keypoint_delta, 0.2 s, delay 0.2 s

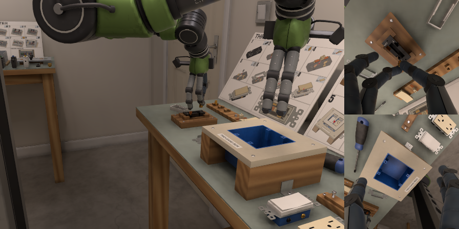R 206 133 513, -1 100 0, -48 -1 -88, 126, tips 0 -75 146, 12 74 147, -12 74 147. L 91 239 854, 4 100 2, 43 -4 90, 15, tips 0 5 143, 12 -49 147, -12 -5 144. Base. Camera 310, 1 32 95, 100 -2 0

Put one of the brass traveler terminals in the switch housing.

R501500500t500500500i500500500m500500500 L495511496498500496501499504t500499499i500500500m500501500 B500500500
